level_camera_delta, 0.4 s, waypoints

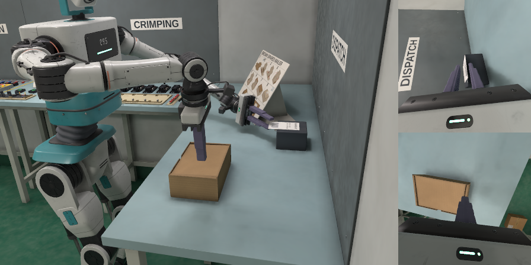R -14 415 839, 4 99 16, -23 17 -96, 0. L 250 482 1238, 55 13 -82, -17 99 4, 26. Base. Camera 564, -2 38 92, 100 5 0

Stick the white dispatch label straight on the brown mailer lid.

R500500500 L504501494501498499500 B500500500
